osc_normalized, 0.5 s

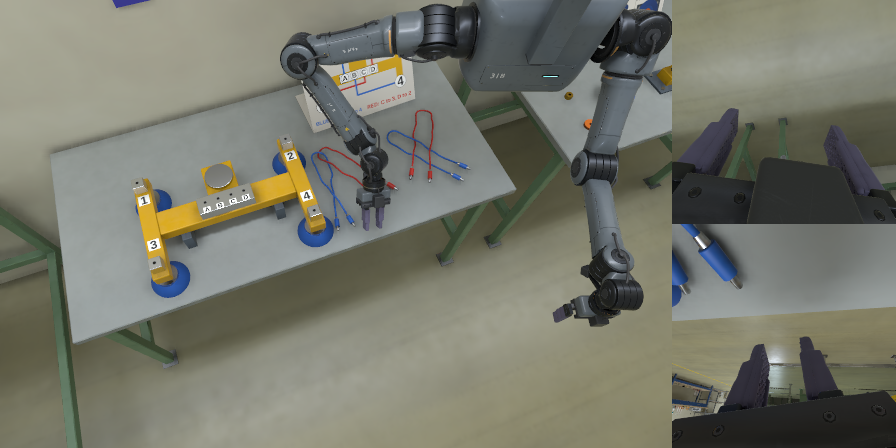R 306 -363 68, 61 1 -79, -28 94 -20, 34. L 617 176 136, 0 0 -100, 0 -100 0, 94. Base. Camera 911 -497 1335, -43 1 -90, 1 100 1

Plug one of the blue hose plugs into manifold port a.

[-0.286, -0.393, 0.030, 0.188, 0.243, 0.319, 0.27, 0.000, 0.000, 0.000, 0.000, 0.000, 0.000, -1.00, 0.000, 0.000, 0.000]
